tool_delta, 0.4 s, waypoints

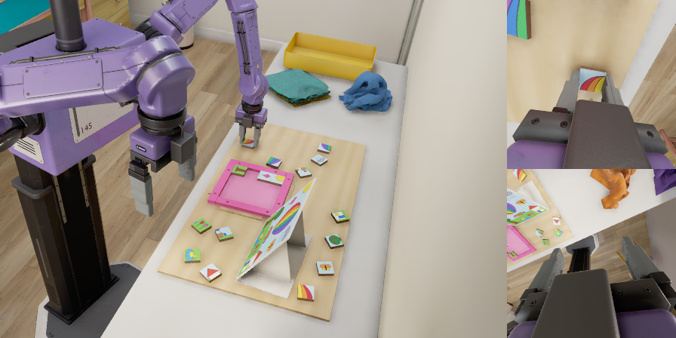R -103 527 606, 0 100 0, -53 0 -85, 94. L 53 951 1361, 0 100 0, -96 0 29, 38. Base. Camera 1781, 4 62 78, 100 -7 0

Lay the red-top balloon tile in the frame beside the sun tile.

R500500500 L543470460500500482489 B500500500
